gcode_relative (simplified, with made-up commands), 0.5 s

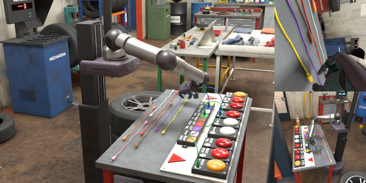R 393 293 37, -6 63 -77, -100 -7 2, 12, tips 15 28 124, 15 66 125, 7 44 74, -10 40 66, -21 39 59. Base. Camera 877 -1640 764, -37 87 -33, 92 38 -2

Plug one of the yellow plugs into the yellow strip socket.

G91 G1 X-0.3 Y-1.0 Z-20.7 A2.0 B3.7 C-1.8 S12.2
